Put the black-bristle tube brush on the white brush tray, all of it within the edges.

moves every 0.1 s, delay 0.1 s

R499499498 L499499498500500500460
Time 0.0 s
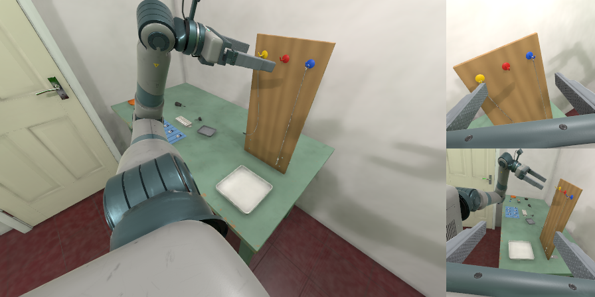C542 R579525257444527579581496559128e637582172 L527527381587529540538513408128e433580379

L500501504499498501460
L500503512496495503460
L501507523493490505460
L501510532491487506460
L501512538490484507476
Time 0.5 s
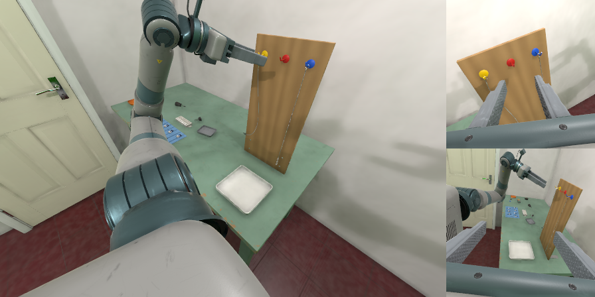C542 R579525257444527579581496559128e637582172 L528529387583534544543510410043e432578379

L501513540489483508500
L501513541489483508500
L500513540489483508500
L500511536490484507500
L499509530492486506500
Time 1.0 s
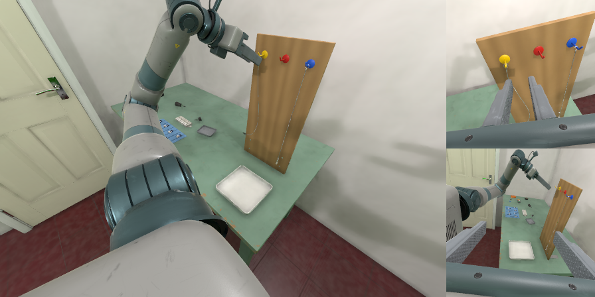C542 R579525257444527579581496559128e637582172 L528535404567550554562502422030e430566381

L499506520494490504500
L499503510
L499500503499498501500
hold
hold
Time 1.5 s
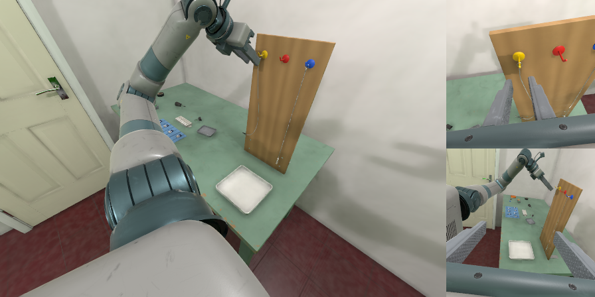C542 R579525257444527579581496559128e637582172 L528537411558557557570500429030e429558381

hold
hold
hold
L499497496
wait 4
L507503505
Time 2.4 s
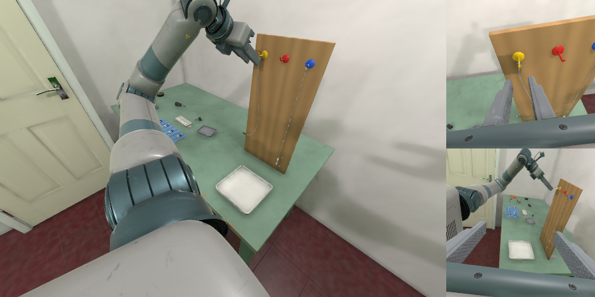C542 R579525257444527579581496559128e637582172 L528537410558557558570500429030e429558381

L514508512
L519512518
L520513519
L516511515
L511507509
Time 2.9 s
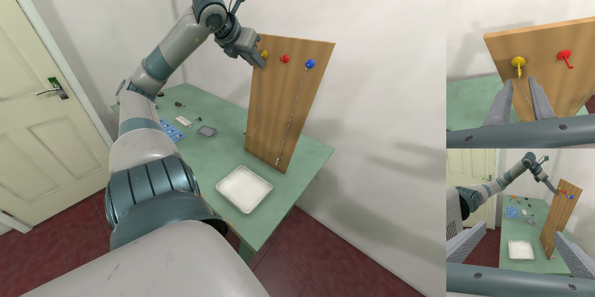C542 R579525257444527579581496559128e637582172 L535541416558558557570500429030e430556381

L505502504
hold
hold
L500499499500500500470
hold
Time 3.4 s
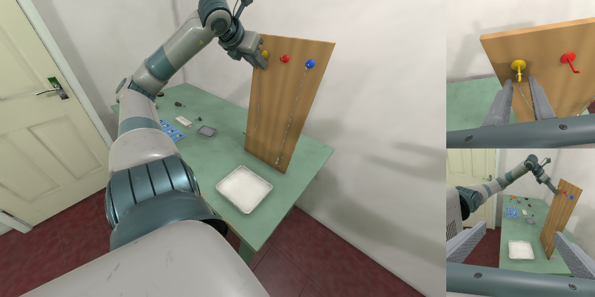C542 R579525257444527579581496559128e637582172 L537543418558557557570500429030e430555382

hold
L499498498
hold
hold
hold
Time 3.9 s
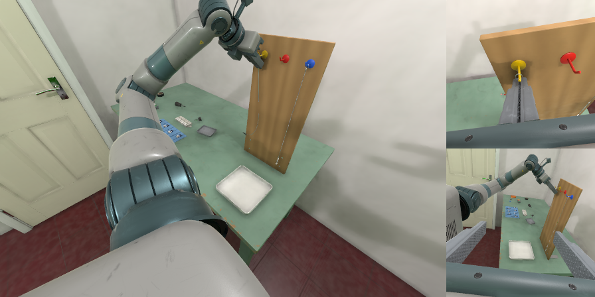C542 R579525257444527579581496559128e637582172 L537543418558558557570500429001e430555382

hold
L496498494
L492496491
L489489487
L486482485
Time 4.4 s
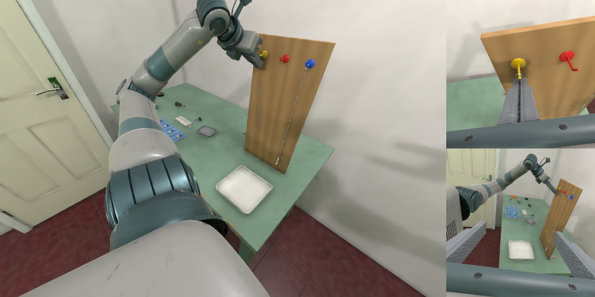C542 R579525257444527579581496559128e637582172 L535542417558557557570500429001e430556381

L484474483
L483470481500501500500
L485472478496505501500
L487478476492511502500
L490487474489515503500
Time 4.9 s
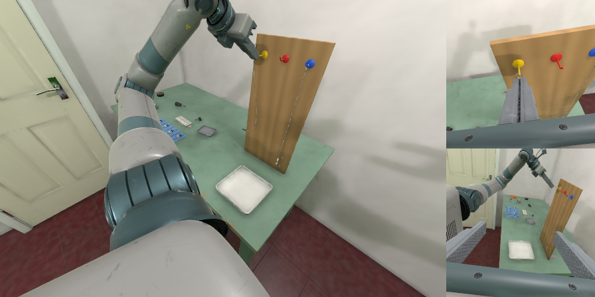C542 R579525256444527579581496559128e637582172 L529532410560559555568499427001e430553382

L492495472488517503500
L492503470488518504500
L492509469488518504500
L492516467488518503500
L492521466487517503500
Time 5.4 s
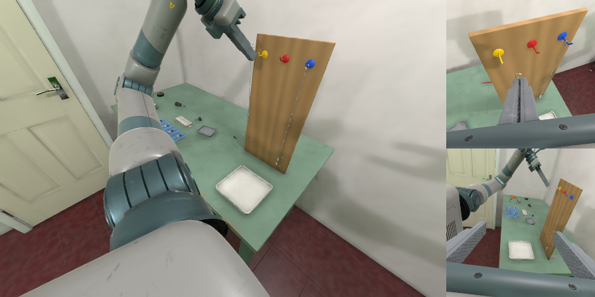C542 R579525257444527579581496559128e637582172 L526533399567569528549488414001e429553381

L492526466487517503500
L492529467487517504500e501523499
L493531467488518504500e500525498
L495532469487518504500e499523497
L497532471487518503500e500522497
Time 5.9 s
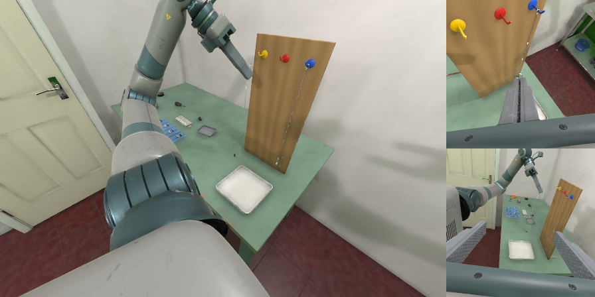C542 R579525257444527579581496559128e637582172 L523544386567574499527474408001e430562381

L499532473487518503500
L501531475488518503500
L504528478488518504500
L506524480488517504500
L507519482488516503500
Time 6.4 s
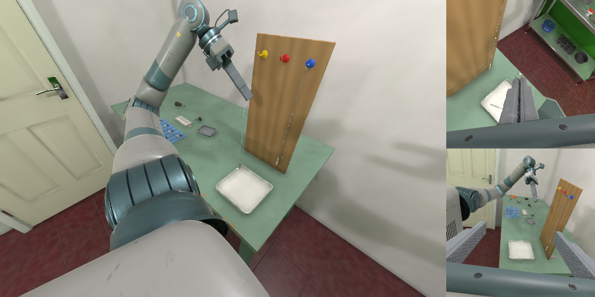C542 R579525257444527579581496559128e638582172 L524557376559575469505458410001e430570380

L505512488491511502500
hold
L500501497
hold
hold
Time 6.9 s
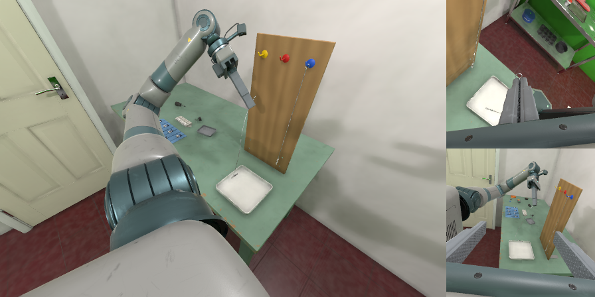C542 R579525256444527579581496559128e637582171 L525562372552572455496449414001e430569380

hold
hold
hold
hold
hold
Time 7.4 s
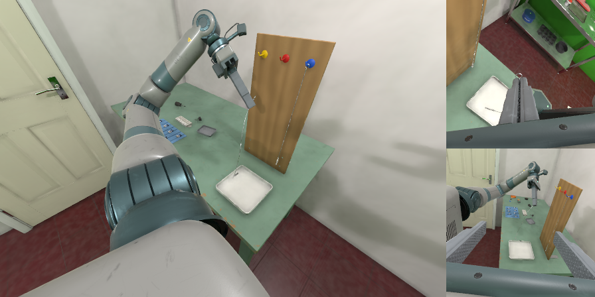C542 R579525257444527579581496559128e637582172 L525561372552572455496449414001e430569380

hold
hold
hold
hold
hold
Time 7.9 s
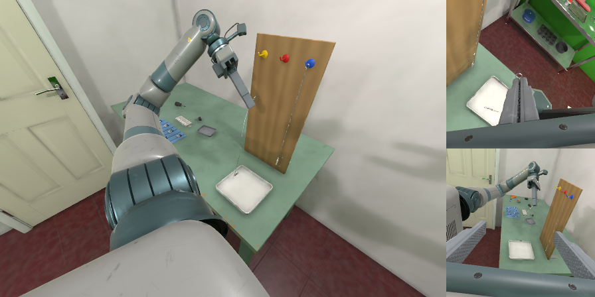C542 R579525257444527579581496559128e637582172 L525561372552572455496449414001e430569380

hold
hold
hold
L499505499498497502500
L497513501496494505500
L494524504493489508500
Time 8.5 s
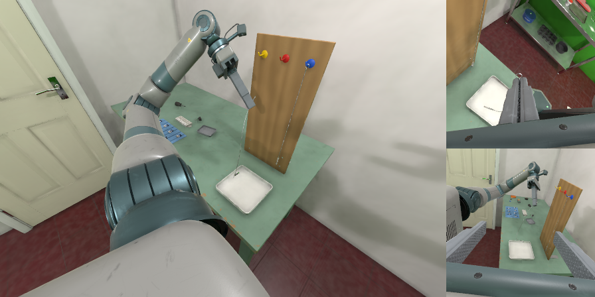C542 R579525256444527579581496559128e637582172 L525562373552572455498448415001e430569380

L490533507491485510500
L487540509490483511500
L485544510489482511500e492535485
L485545511489482511500e484525483
L487545511489481511500e482519483
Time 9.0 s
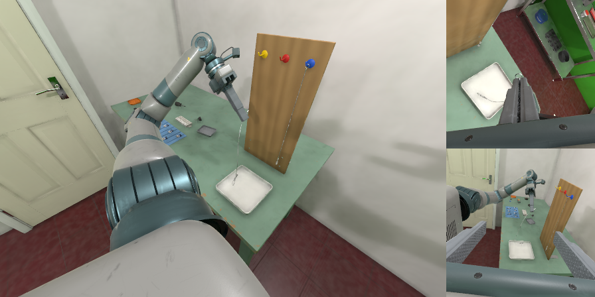C542 R579525257444527579581496559128e637582172 L521577376552573456523438425001e429581377

R500500498 L489546511489481512500e483517484
L491546511489481512500
L494546511489482511500
L496546511490482511500
L498546510490481511500
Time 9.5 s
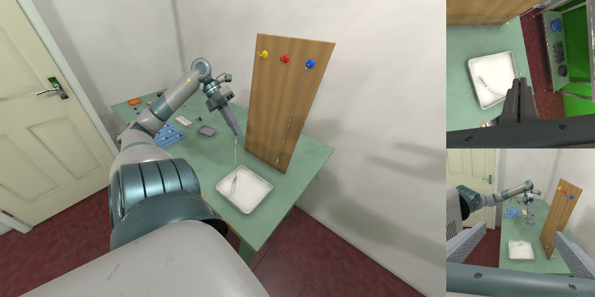C542 R579525257444527579581496559128e637582172 L517597382552574457551433446001e423590370

L500545509490481511500
L503545507490481511500
L505545505490481511500
L508546502490481511500
L510546499489481510500
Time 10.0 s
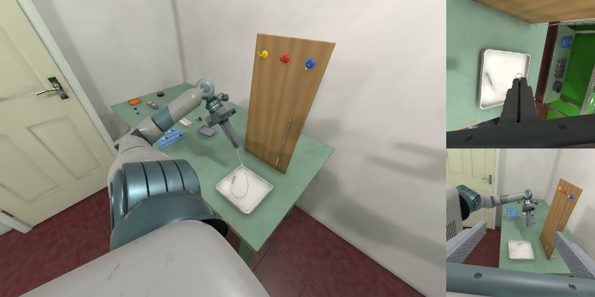C542 R579525257444527579581496559128e637582172 L518616385551576459573437473001e420595366

L512545496489481510500
L513545494490480510500
L514545491490480510500
L515545488490480510500
L516543486490480510500
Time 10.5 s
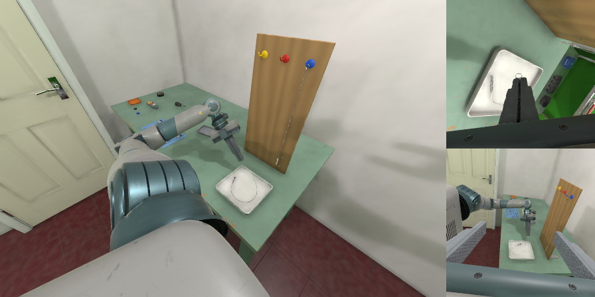C542 R579525257444527579581496559128e637582172 L524636384550577461585447504001e420599363

L516540486490481510500
L514534487490481509500
L511528489490481509500
L508520491491483508500
L506514494493487506500
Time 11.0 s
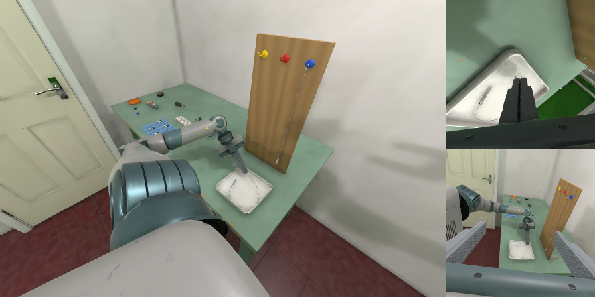C542 R579525257444527579581496559128e637582172 L530651379550579463586462535001e422603362

L503508496496492504500
hold
hold
hold
hold
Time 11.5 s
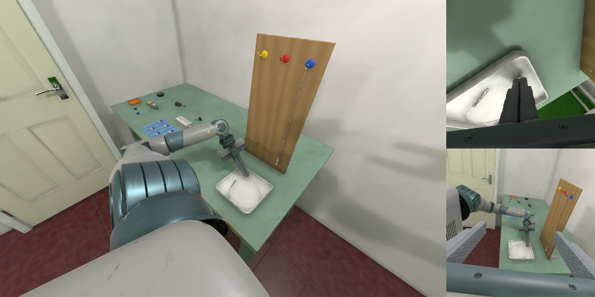C542 R579525257444527579581496559128e637582172 L531655378549579464584468545001e423604362

hold
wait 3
L499499499500500500515
hold
hold
hold
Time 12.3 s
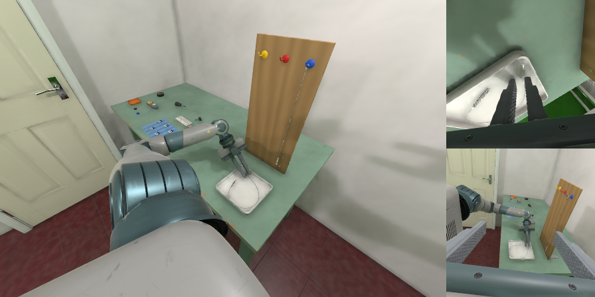C542 R579525257444527579581496559128e637582172 L531655378549579464584468545016e423604362

L500498499
L500497499
L499495500
L497491501
L494483503500500499514
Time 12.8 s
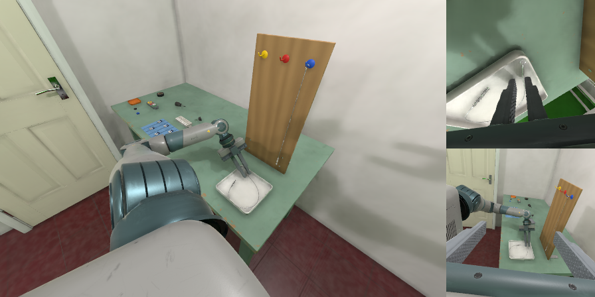C542 R579525257444527579581496559128e637582172 L531654378549579464584468545016e423604362

L491473505
L488461507500500500540
L487450507
L487441508
L487437507500500500500
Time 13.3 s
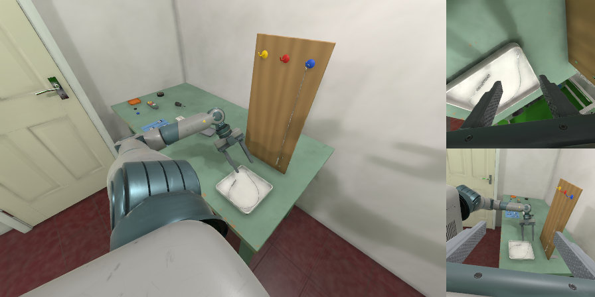C542 R579525257444527579581496559128e637582172 L527640381550579464583468545070e420599363

L489440506
L490449504
L493464503
L496480501
hold
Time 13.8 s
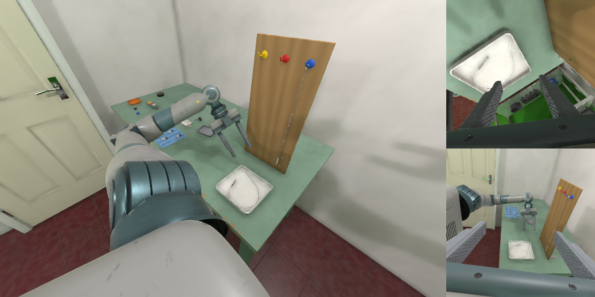C542 R579525257444527579581496559128e637582172 L523620384550579464583468545070e419591367

hold
hold
hold
hold
hold
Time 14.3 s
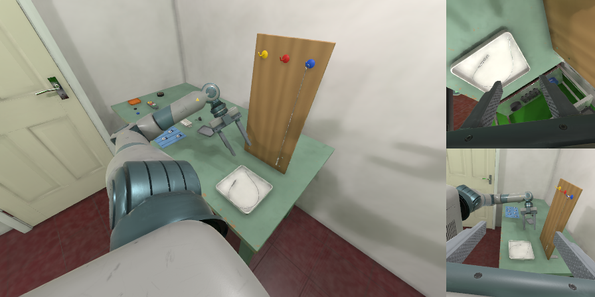C542 R579525257444527579581496559128e637582172 L523619384550579464583468545070e419590367

hold
hold
hold
hold
hold
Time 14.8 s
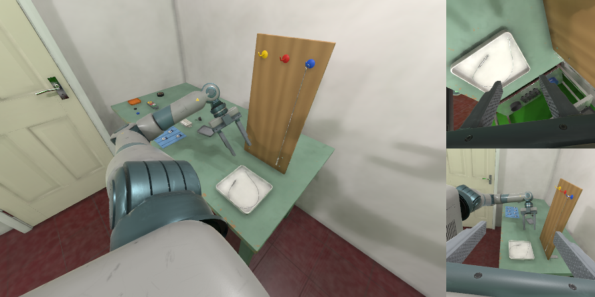C542 R579525257444527579581496559128e637582172 L523619384550579464583468545070e419590367

done
